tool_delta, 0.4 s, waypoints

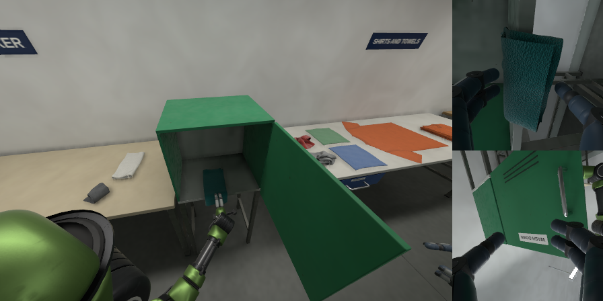R 586 488 158, -83 24 50, -53 -11 -84, 59, tips 0 -39 146, 12 38 147, -12 37 147. L -49 781 553, -18 21 96, 4 98 -21, 71, tips 0 44 146, 12 -44 147, -12 -43 147. Base. Head 22 36. Camera 1569, 0 59 81, 100 0 0

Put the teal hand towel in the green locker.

R500500500500500500501t500500500i500500500m500500500 L500507454500500500503t500501500i500498500m500499500 B500500500
